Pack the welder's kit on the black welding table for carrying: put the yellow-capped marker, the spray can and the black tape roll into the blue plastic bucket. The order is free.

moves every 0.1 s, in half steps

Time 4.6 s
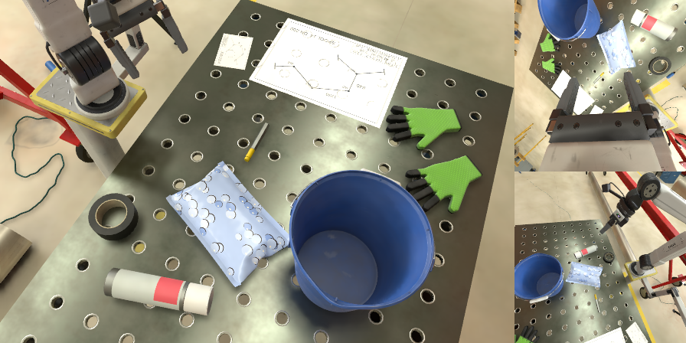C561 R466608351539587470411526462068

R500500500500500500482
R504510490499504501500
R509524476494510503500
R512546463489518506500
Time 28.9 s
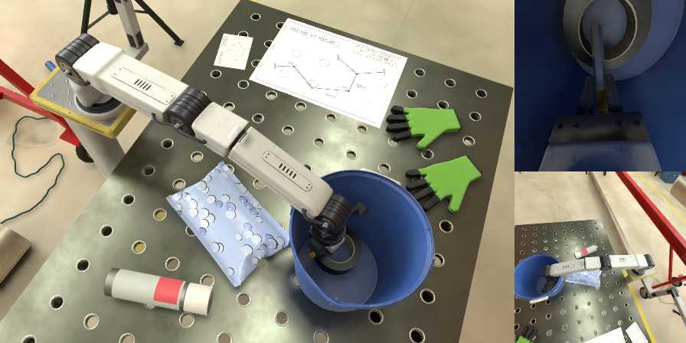C561 R540728320502600495566495425017

hold
R500500500500500500525
hold
hold
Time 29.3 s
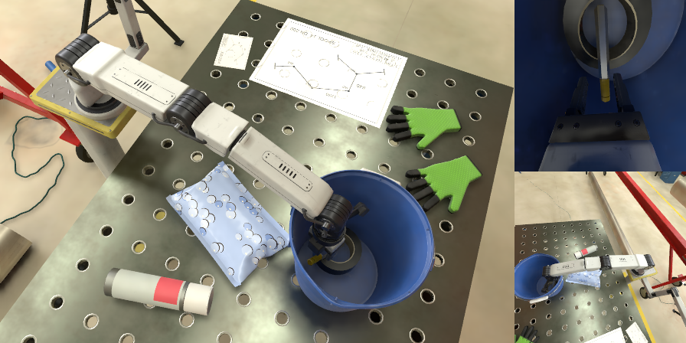C561 R540728320502600495567495425042

hold
hold
hold
hold
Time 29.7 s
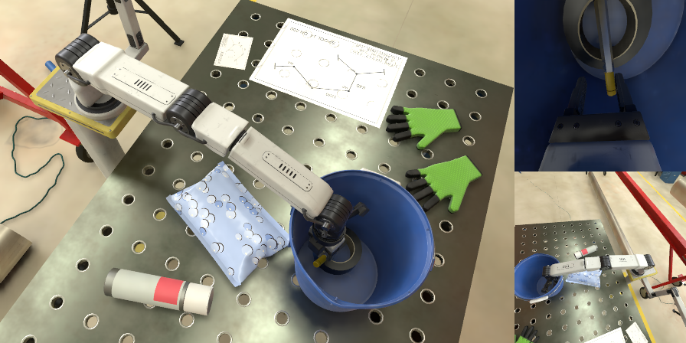C561 R540728320502600495566495425042

R503482497500500497500
R504460496501502493500
R504436493499504489500
R505420491498506485500
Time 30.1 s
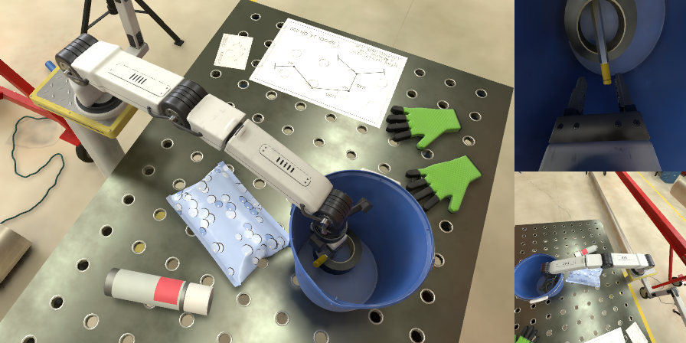C561 R541719319508600495565491424042

R504404490498506482500
R498394490499506480500
R491388492498508479500
R484388491498508479500
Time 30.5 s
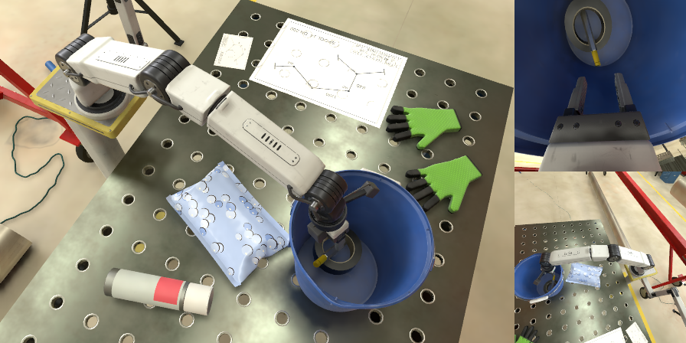C561 R540700318520598493560482422042

R473392489497508476500
R463396488497510473526
R447404487497512470500
R433416488497512470500
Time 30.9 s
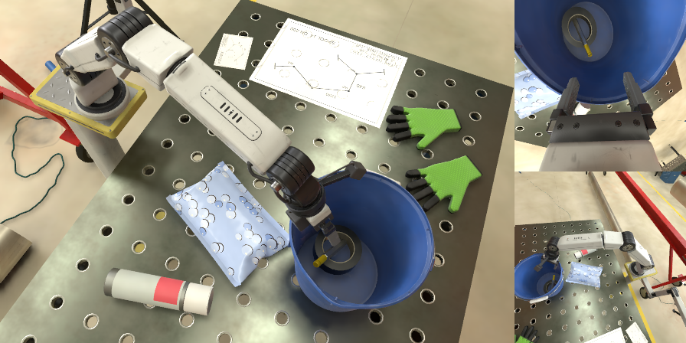C561 R531676315540591488547468418068

R420438487497514470500
R412460487497514470500
R403486488497516473500
R397508488497518476500
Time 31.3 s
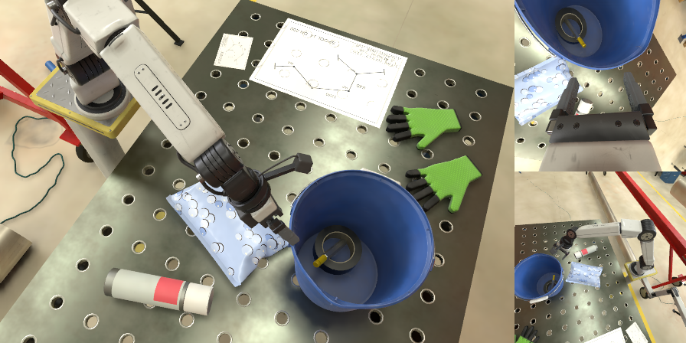C561 R512669312556580481531458414068

R395526488499518480500
R396538489499518486500
R398546491501520490500
R401552493501520493500
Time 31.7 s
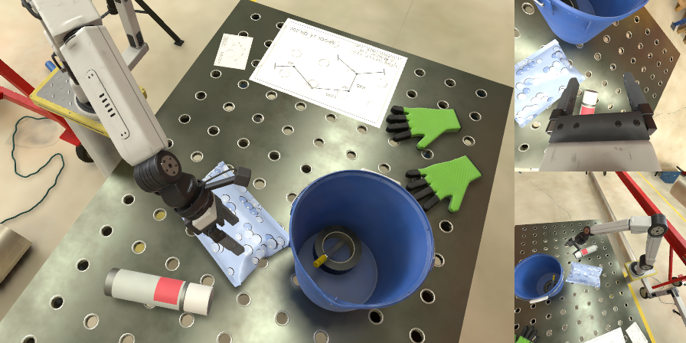C561 R493676310561575474516456412068

R402556492503518497500
R403560493504516498500
R405564495504516501500
R406566496506518503500
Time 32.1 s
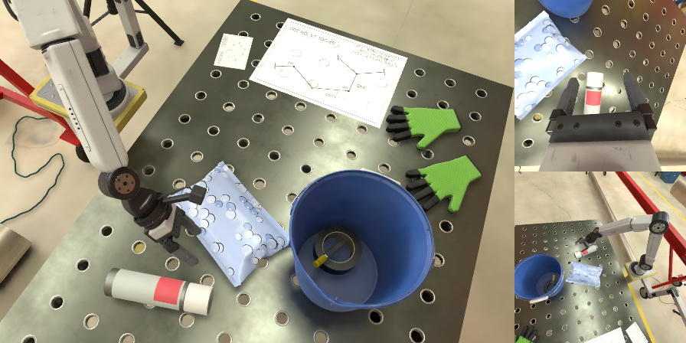C561 R473688309559574468504458409068

R406568496506518505500
R408570497507516507500
R409570499508516510500
R409572499508516510500
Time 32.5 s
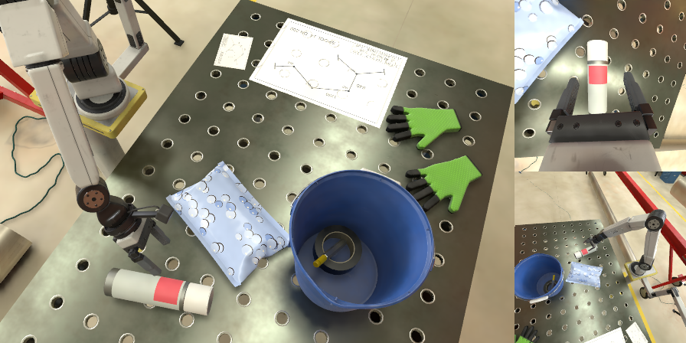C561 R451704308550579464493463407068

R409572499508516510500
R412570499508514510500
R424564501508512510500
R434556502508512510500
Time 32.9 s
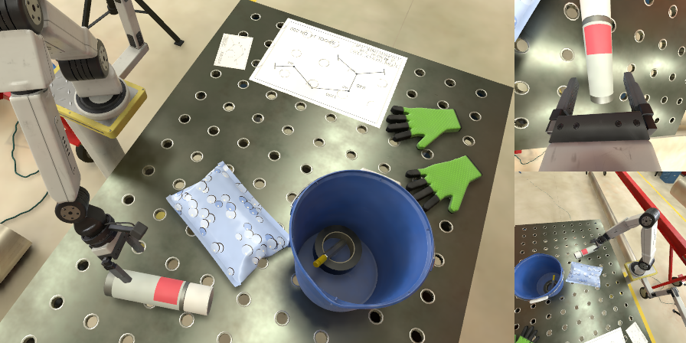C561 R434718308542584464486467407068

R445544501506510508500
R457532499503508506500
R476520500
R490508499501502501500
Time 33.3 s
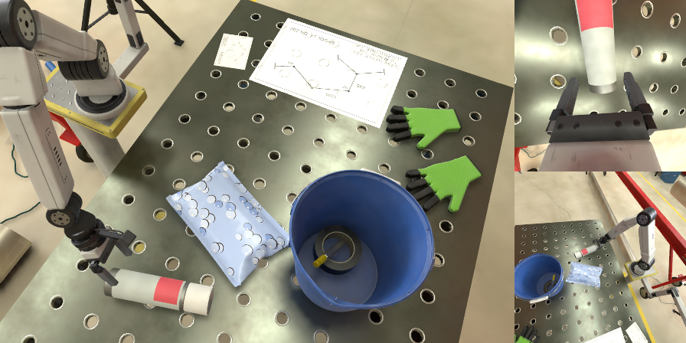C561 R426724308537586464483469407068

hold
hold
hold
R503516494
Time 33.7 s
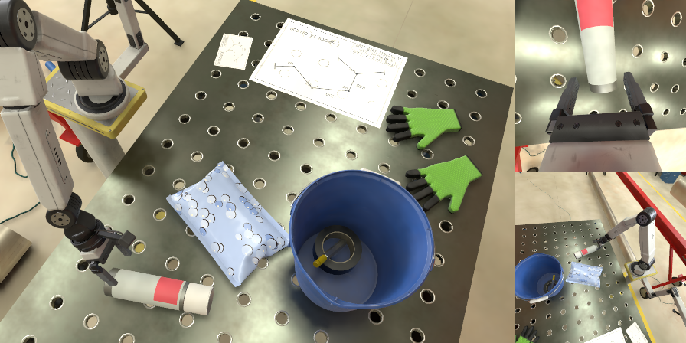C561 R426724308537586465483469406068

R504532490
R506540487
R506538487
R506536487
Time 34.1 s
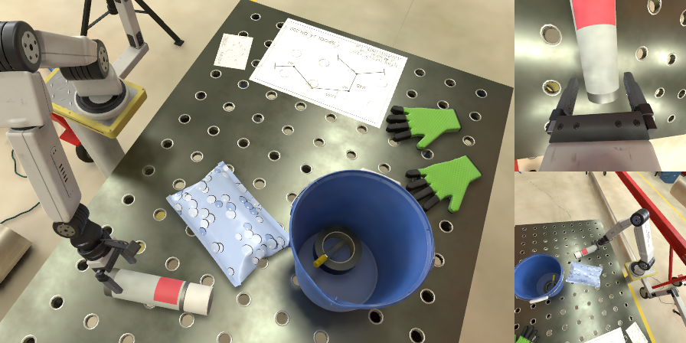C561 R427732305537586465483469406068

R505534488
R504530490
R504528490
R504524490
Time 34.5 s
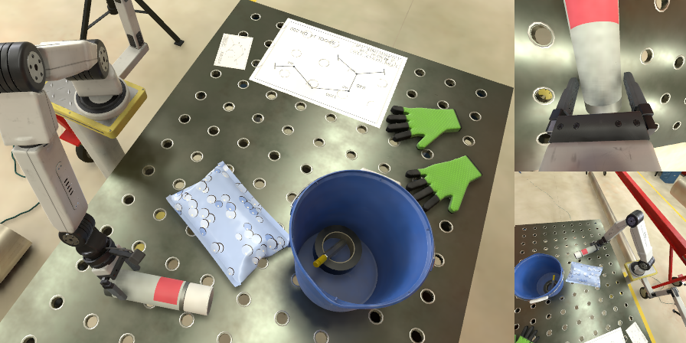C561 R428738303537586465483469406068

R504522493
R503518494
R503514494
R503512497
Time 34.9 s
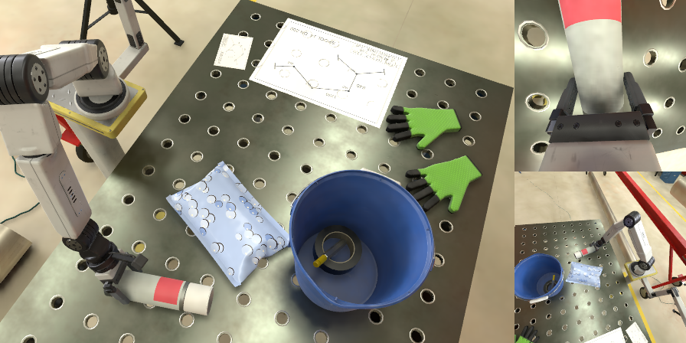C561 R429742301537586465483469406068

R503510497
hold
hold
hold
R500500500500500500460
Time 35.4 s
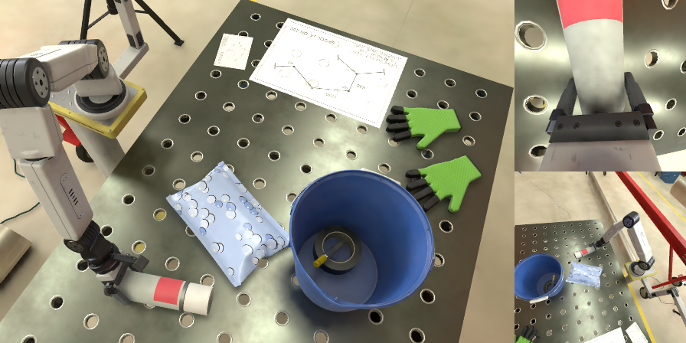C561 R429743301537586465483469406068

R500500500500500500460
R500500500500500500460
R500500500500500500490
R500500500500500500490
R500500500500500500490
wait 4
R500490500
R503480497499500501500
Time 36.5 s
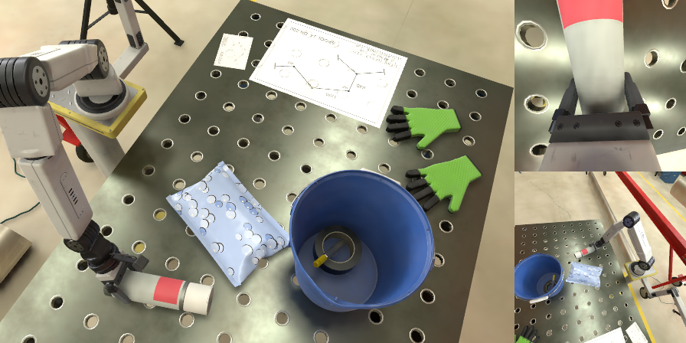C561 R429743301537586465483469406063

R507464493
R514454488496502502500
R523442483492502503500
R533436479489502503500
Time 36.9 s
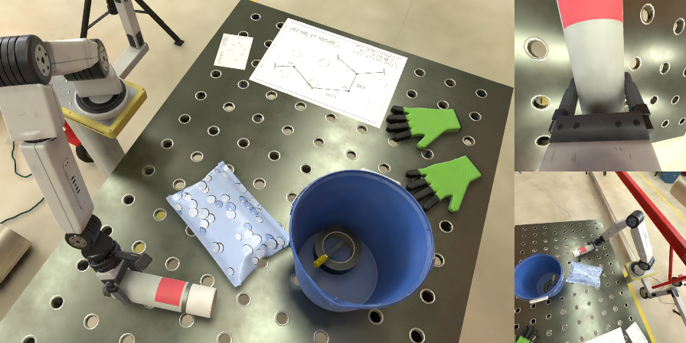C561 R432734299534586462483466408063

R545430471485502505500
R554424465480504507500
R559418465479504508500
R561412466478504510500
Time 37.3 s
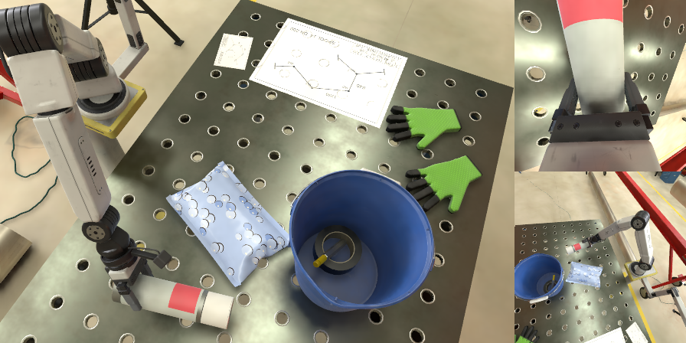C561 R444717292527582449483452414063

R562410470479504511500
R562408473478504512500
R561406474478502512500
R561406477481502512500
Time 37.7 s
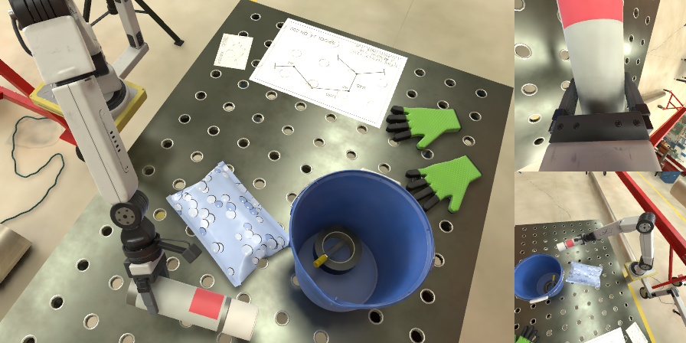C561 R457698286518575436487438423063

R561406480482502514500
R563406484482502514500
R565406488484502512500
R565408494486502512500
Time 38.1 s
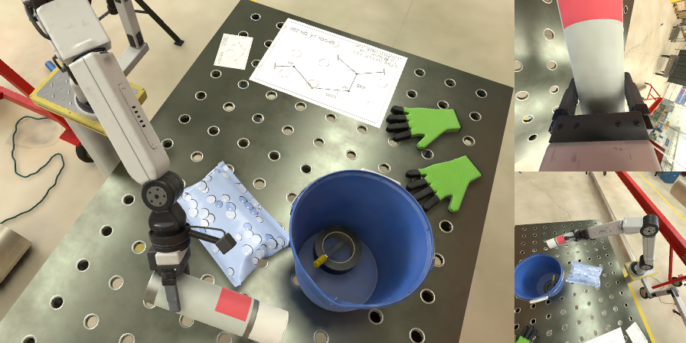C561 R470679283509569428492428431063

R565410500489502515500
R565412503491502516500
R568414508492500515500
R570416515495498514500
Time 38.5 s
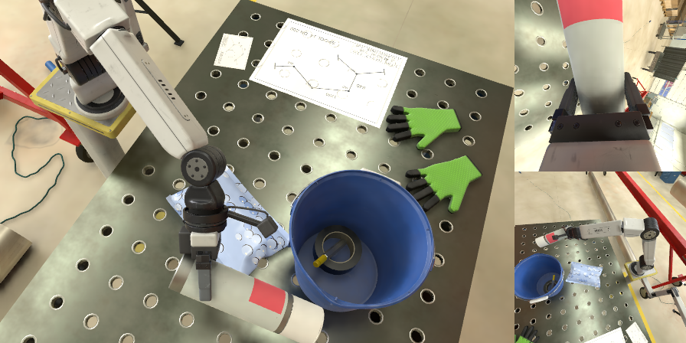C561 R482663284501566425499425434063

R572418522497498516500
R572420525498498514500
R574426532499498516500
R577434537501498517500
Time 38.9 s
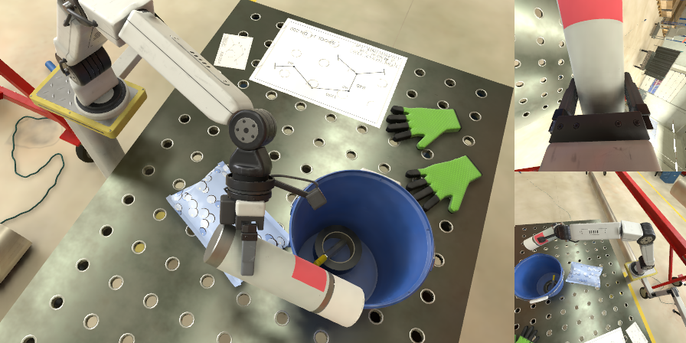C561 R499645291493565424511425435063

R576448542502498515500
R571462540503496514500
R563480538505498513500
R552496531505498513500
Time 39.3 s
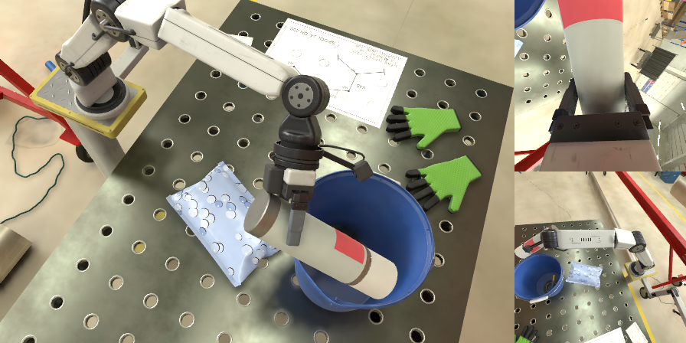C561 R513639299487566426520429433063

R529500518
R510500507
hold
R500498500500500500500
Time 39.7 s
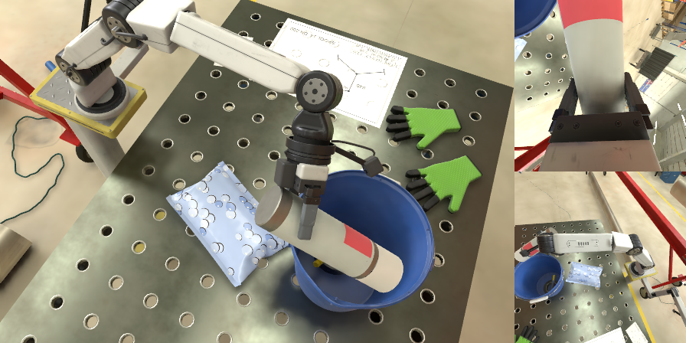C561 R515640301486567427522430432063

hold
hold
R514498505500500500500
R532500513502500504500
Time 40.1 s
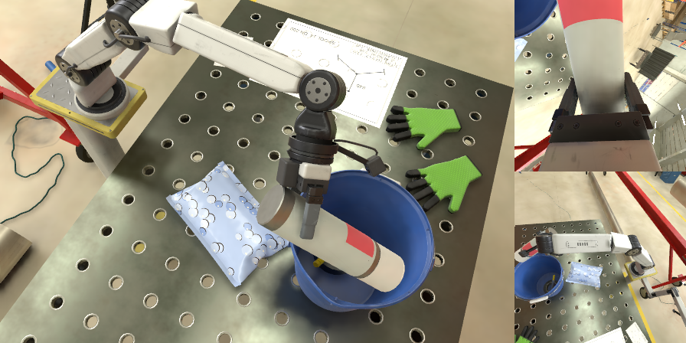C561 R517639301486567427523431432063

R549514520503498508500
R556532524506498511500
R554562527508498512500
R547586526509498514500
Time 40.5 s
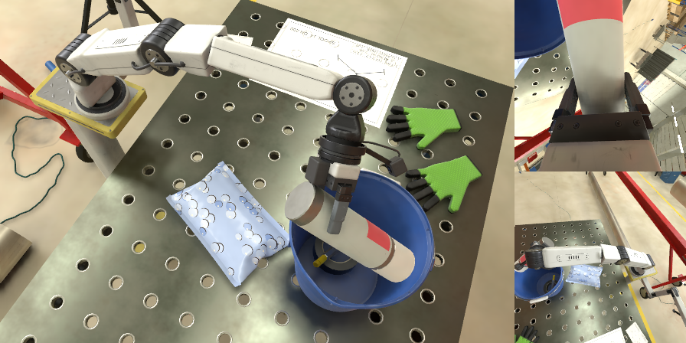C561 R528649306480569430530436429063

R539598525506498514500
R535602524508500512500
R531602523508498512500
R527604521506498511500
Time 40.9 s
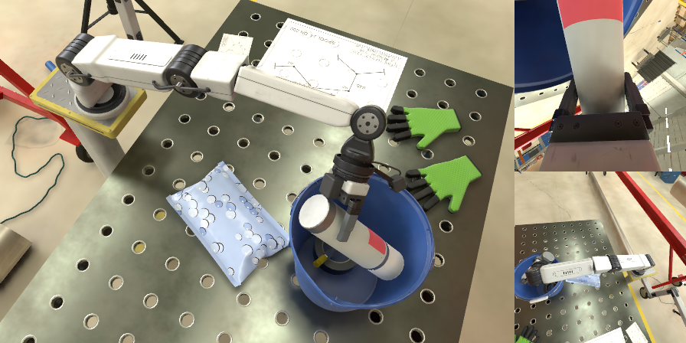C561 R535671311474571434537444426063

R522600517505500507500
R517598510504500504500
R510590504503502500500
R507580501501504499500
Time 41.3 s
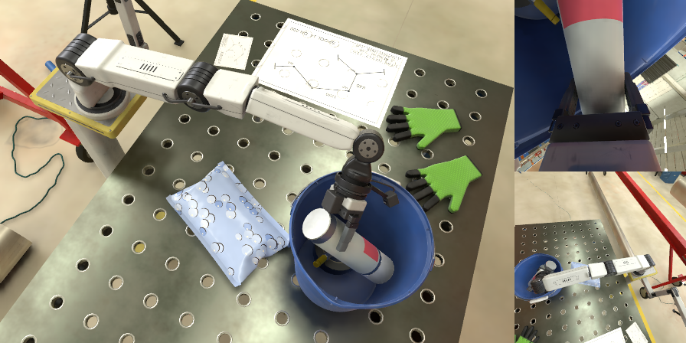C561 R538691313472571436537447424063

R503568500501504499500
R501560499501504499500
R500548500500504497500
R500540503500504497500
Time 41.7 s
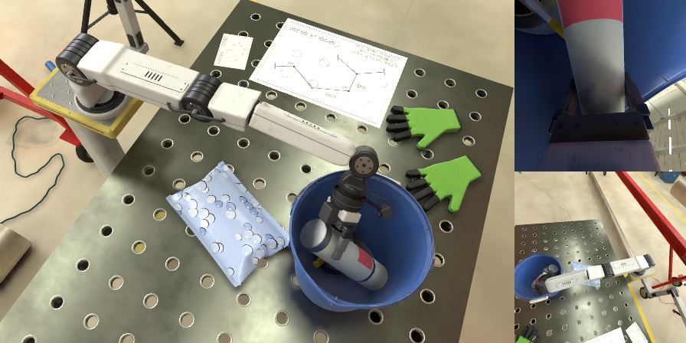C561 R538702313471572437535447423063

R500526503500504497500
R501520501
hold
hold
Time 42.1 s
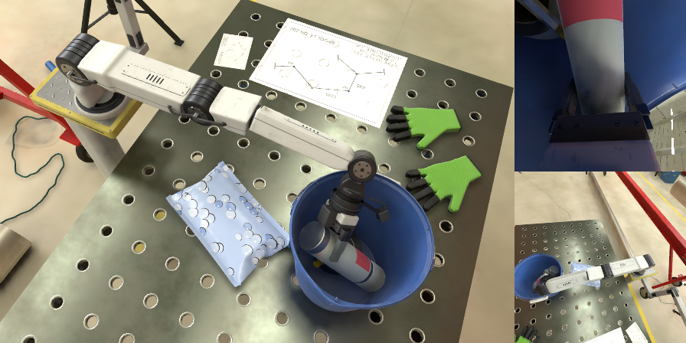C561 R538706313470573438533447422063

hold
R501500499499500499510
hold
hold
hold
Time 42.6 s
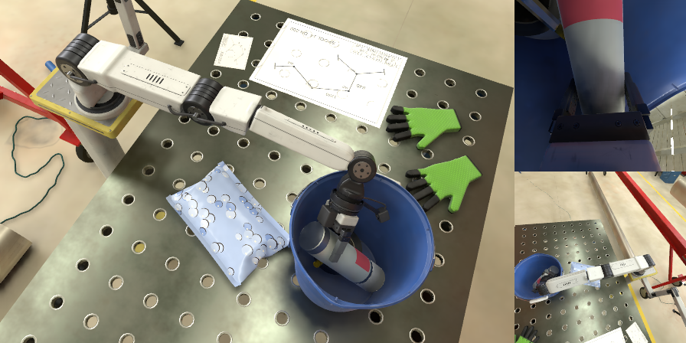C561 R538707313470573438534447422066

hold
R501500501
R500496506501502499500
R499484513506506497500
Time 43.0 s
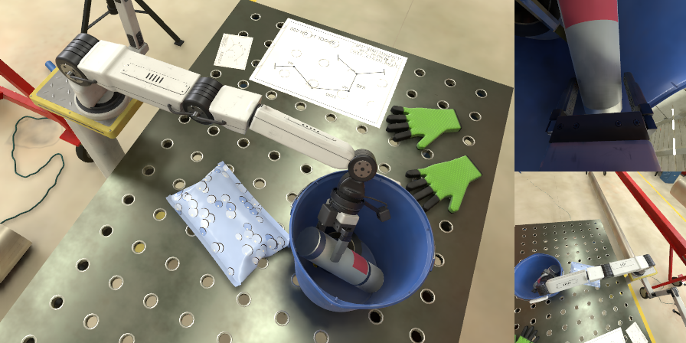C561 R538706314470573439532447421068

R498470520510508492500
R500460524511508491500
R500450521508506491500
R501444517507502490500
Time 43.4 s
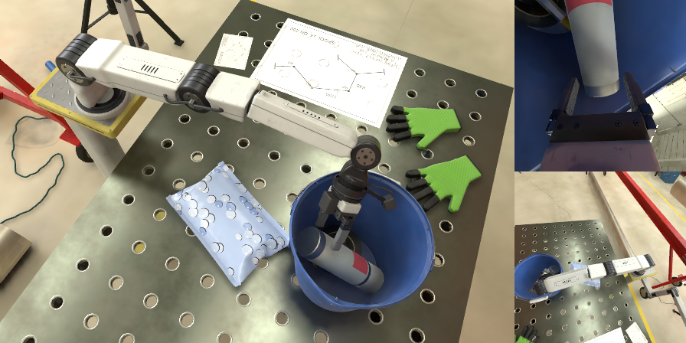C561 R538698318471578445526450417068

R503430511505498488500
R504418504501492487500
R508408497497486486500
R511402494493478480500
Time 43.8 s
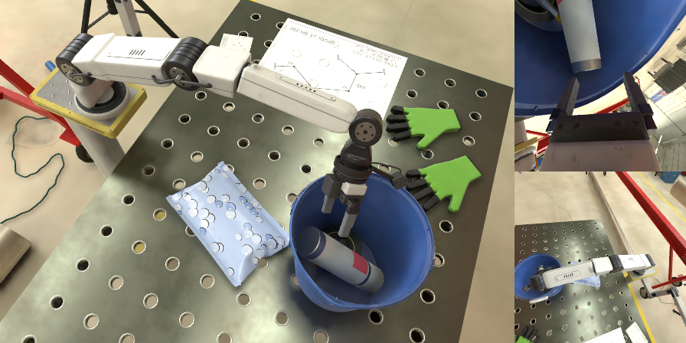C561 R539682319482581444525449418068

R512410492492474479500
R511428497490472478500
R507454501492470476500
R502468507492470473500
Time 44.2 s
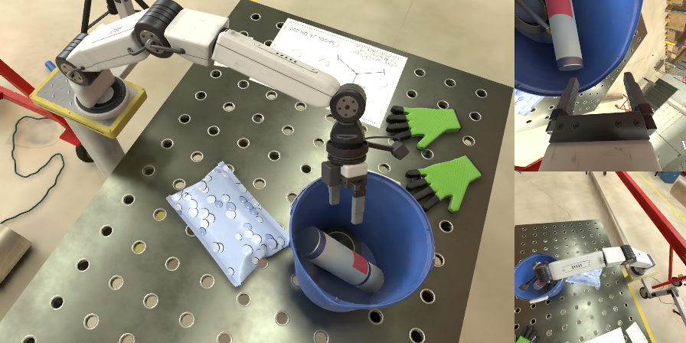C561 R541666318510577438532438428068

R495478512492472473500
R491482516493472475500
R485486519495472476500
R480488522496472475500
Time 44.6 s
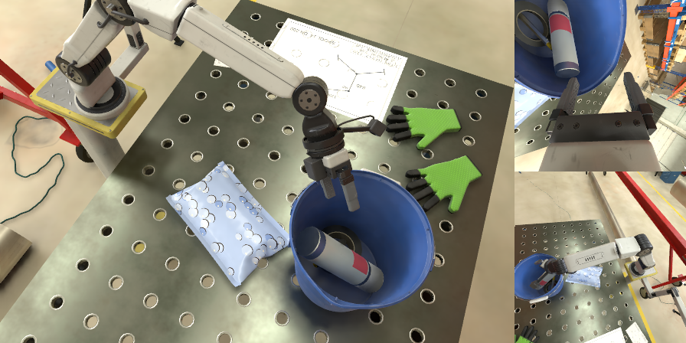C561 R539662322536570439534429438068

R477490522497474476500
R480492522496478480500
R483494519498484485500
R487496515498488487500
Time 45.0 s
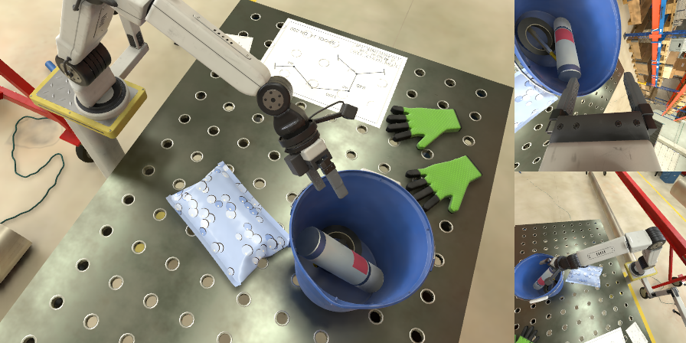C561 R535660326554563444532423444068

R491496510500492492500
hold
hold
hold
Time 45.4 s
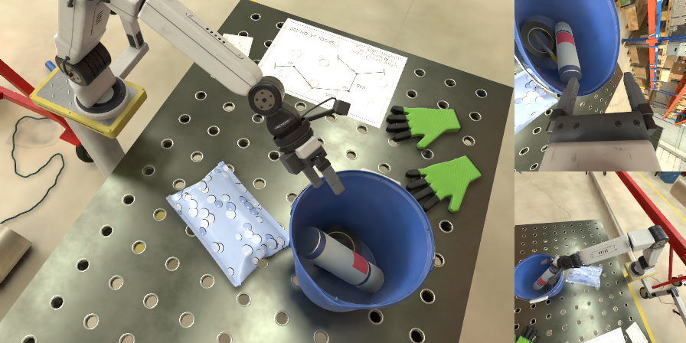C561 R534660327557561445531422445068

hold
hold
hold
hold
